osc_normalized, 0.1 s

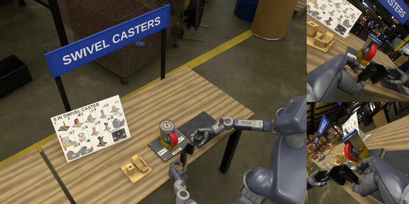R 483 -87 66, -2 94 -34, 100 2 0, 32, tips 15 23 124, 24 70 125, 6 70 126, -10 40 66, -21 39 60. L 479 100 66, 2 -94 -34, -100 -2 0, 32, tips 15 -23 124, 24 -70 125, 6 -70 125, -10 -40 66, -22 -39 60. Base. Camera 117 888 1472, 40 -57 -72, -82 -57 -1

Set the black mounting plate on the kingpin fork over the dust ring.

[-0.002, 0.019, -0.008, -0.001, -0.007, -0.006, 0.34, 0.000, 0.000, 0.000, 0.000, 0.000, 0.000, 0.000, 0.000, 0.000, 0.000, 0.000, 0.000, 0.000, 0.000, 0.000, 0.003, -0.022, -0.008, 0.000, 0.000, -0.007, 0.33, 0.000, 0.000, 0.000, 0.000, 0.000, 0.000, 0.000, 0.000, 0.000, 0.000, 0.000, 0.000, 0.000, 0.000, 0.000, 0.000, 0.000, 0.000]
